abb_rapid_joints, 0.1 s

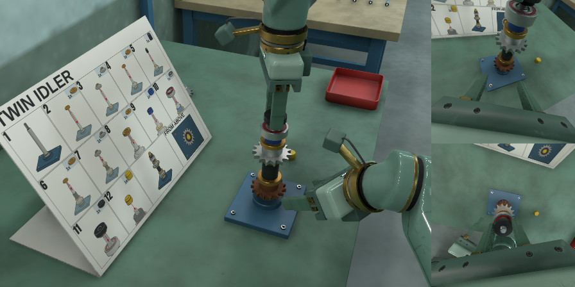R joints 108 17 -94 88 -116 108 26, 509 -44 204, 1 0 -100, 17 -99 0, 36. L joints 30 25 -46 129 48 -86 -139, 447 15 90, 54 -54 -65, -71 -70 0, 64. Torso joints 288. Base. Camera 529 591 610, 10 -80 -60, -99 -12 0
T_ROB_R: MoveAbsJ [108.4,17.4,-93.7,88.0,-116.2,108.0,26.0], vmax, fine, tool0;
T_ROB_R: g_MoveTo 36.1;
T_ROB_L: MoveAbsJ [30.4,24.5,-46.2,128.6,48.3,-86.3,-138.8], vmax, fine, tool0;
T_ROB_L: g_MoveTo 64.2;
Set_torso [287.6];
Set_base [0.0,0.0,0.0];

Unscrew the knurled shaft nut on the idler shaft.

T_ROB_R: MoveAbsJ [109.6,17.4,-95.5,88.3,-113.7,106.5,-3.4], vmax, fine, tool0;
T_ROB_R: g_MoveTo 24.0;
T_ROB_L: MoveAbsJ [30.3,24.5,-46.3,128.6,48.1,-86.3,-138.8], vmax, fine, tool0;
Set_base [-0.1,0.1,0.0];
